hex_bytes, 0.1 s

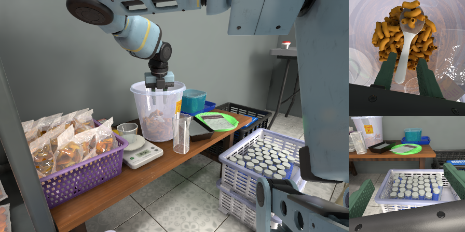R 688 265 552, -77 7 64, 62 -18 77, 110. L -64 247 786, -4 98 20, 98 0 21, 33. Base. Camera 410, 0 37 93, 100 0 0

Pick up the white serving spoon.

8008008008008008000007DD7FD86D800800800B33800800800
